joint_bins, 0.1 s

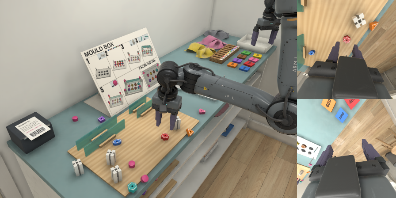R joints 36 -4 -7 66 3 -102 5, 619 -169 197, 0 0 -100, 0 -100 0, 94. L joints -16 -9 39 114 29 -96 -104, 216 465 80, 0 0 -100, -58 -82 0, 43. Torso joints 652. Base. Camera -431 673 655, 81 -18 -57, -21 -98 1

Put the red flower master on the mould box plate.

128 128 128 128 128 128 128 255 128 129 126 127 136 129 123 117 128 128 128 128
